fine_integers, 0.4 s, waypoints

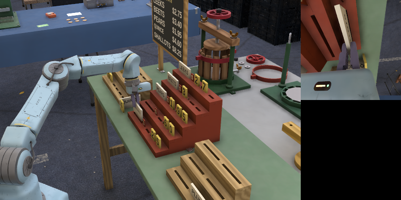R 676 -105 83, -17 -20 -97, -76 64 0, 6. Base. Camera -555 -861 893, 77 42 -48, 47 -88 -3
67618,-10539,8282,12221,-26289,1652,628,0,0,0

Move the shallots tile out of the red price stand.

66960,-8056,16829,17653,-23305,2327,0,-7,-8,-3
